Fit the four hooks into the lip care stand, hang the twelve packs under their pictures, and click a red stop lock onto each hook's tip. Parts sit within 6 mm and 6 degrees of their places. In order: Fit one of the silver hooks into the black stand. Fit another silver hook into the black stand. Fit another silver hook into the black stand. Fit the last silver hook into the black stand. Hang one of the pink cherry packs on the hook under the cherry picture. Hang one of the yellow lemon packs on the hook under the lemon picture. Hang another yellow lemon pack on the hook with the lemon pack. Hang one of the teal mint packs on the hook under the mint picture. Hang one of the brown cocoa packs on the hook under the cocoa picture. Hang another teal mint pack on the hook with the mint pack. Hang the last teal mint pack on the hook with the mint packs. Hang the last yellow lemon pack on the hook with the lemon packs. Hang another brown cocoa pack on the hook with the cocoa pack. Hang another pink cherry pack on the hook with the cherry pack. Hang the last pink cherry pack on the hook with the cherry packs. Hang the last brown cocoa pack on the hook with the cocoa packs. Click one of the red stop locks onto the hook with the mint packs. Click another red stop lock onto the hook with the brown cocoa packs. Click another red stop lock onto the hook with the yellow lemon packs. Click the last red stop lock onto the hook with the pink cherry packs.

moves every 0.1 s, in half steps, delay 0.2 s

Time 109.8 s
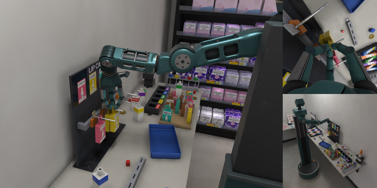C524 R476615467509600497523495403004t500491652i510506653m492505652e540553444

Rt500494500i504502500m495503500
Ri504502500
Ri504502500m497502500
hold
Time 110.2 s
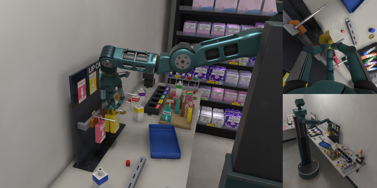C524 R476615467510599497523495403012t500486652i513507652m488507652e541553444

Ri501500500
Ri499500500
hold
Ri499499500
hold
R500496500
R500490500
R503484499
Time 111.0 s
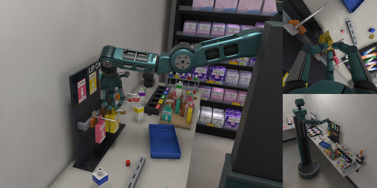C524 R476615467509600497523495403015t500485652i514508652m487508652e541553444

R509478497
R523474493
R544478486
R560484483t500498500i501501500m499501500
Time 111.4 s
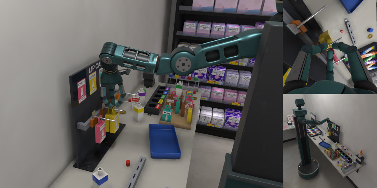C524 R478610466509600497523495403014t500485652i513508652m487508652e543558444

R574488498501502498500t500495500i504502500m496502500
R584492518500506500500
R589500542500510500500
R590504561500514500500
